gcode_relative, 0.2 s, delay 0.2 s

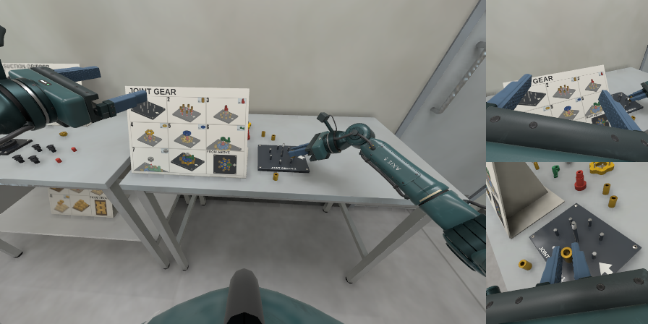R 630 -181 917, 45 67 -59, 83 -56 0, 17. L 482 256 1191, 92 -38 -7, -38 -88 -27, 110. Base. Camera 115 0 1296, 77 0 -64, 1 -100 0

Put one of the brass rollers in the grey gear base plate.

T1 G91 G1 X-0.1 Y-0.2 Z-5.3 A0.0 B0.0 C0.0 S0.5
